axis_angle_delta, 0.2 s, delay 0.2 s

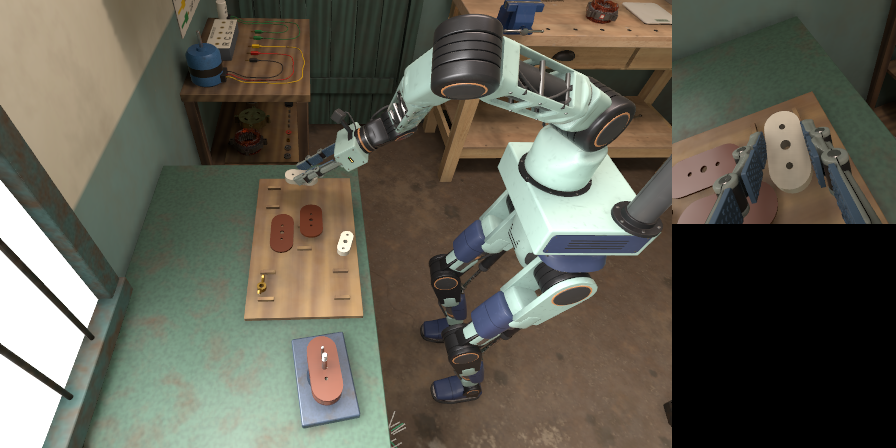R 577 -142 105, 78 -9 -62, -11 -99 1, 39. Base. Camera 533 640 814, -4 -65 -76, -100 2 3

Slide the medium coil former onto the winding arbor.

position: -1.0 6.9 1.6; rotation: 0.03 0.00 1.00 17.1; gripper: 2.7
base: 0.0 0.0 0.0
